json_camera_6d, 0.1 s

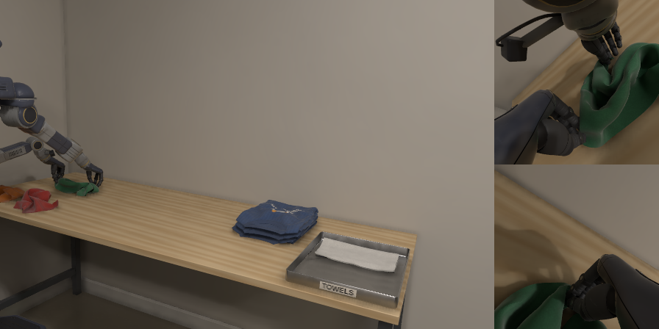R -841 115 2284, -4 98 20, 67 -13 73, 0, tips 14 40 125, 21 47 125, 3 51 126, -13 47 122, -28 49 109. L -1014 86 2221, -5 98 19, -52 13 -84, 0, tips 15 -40 125, 21 -52 126, 4 -51 125, -13 -47 122, -27 -49 110. Base. Camera 607, 5 -98 -19
{"right": {"position": [-0.841, 0.115, 2.284], "rotation": [-0.742, -0.161, 0.651, 0.670, -0.127, 0.732], "gripper": 0.000, "thumb": [0.014, 0.040, 0.125], "index": [0.021, 0.047, 0.125], "middle": [0.003, 0.051, 0.126], "ring": [-0.013, 0.047, 0.122], "little": [-0.028, 0.049, 0.109]}, "left": {"position": [-1.014, 0.086, 2.221], "rotation": [0.853, 0.143, -0.503, -0.520, 0.130, -0.844], "gripper": 0.000, "thumb": [0.015, -0.040, 0.125], "index": [0.021, -0.052, 0.126], "middle": [0.004, -0.051, 0.125], "ring": [-0.013, -0.047, 0.122], "little": [-0.027, -0.049, 0.110]}, "base": [0.000, 0.000, 0.000]}

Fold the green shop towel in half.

{"right": {"position": [-0.837, 0.106, 2.280], "rotation": [-0.748, -0.158, 0.645, 0.663, -0.121, 0.739], "gripper": 0.000, "thumb": [0.016, 0.052, 0.121], "index": [0.020, 0.041, 0.123], "middle": [0.004, 0.046, 0.124], "ring": [-0.013, 0.047, 0.122], "little": [-0.028, 0.049, 0.109]}, "left": {"position": [-1.015, 0.086, 2.221], "rotation": [0.853, 0.143, -0.503, -0.520, 0.131, -0.844], "gripper": 0.000, "thumb": [0.016, -0.054, 0.120], "index": [0.020, -0.043, 0.123], "middle": [0.004, -0.049, 0.124], "ring": [-0.013, -0.048, 0.122], "little": [-0.027, -0.049, 0.110]}, "base": [0.000, 0.000, 0.000]}
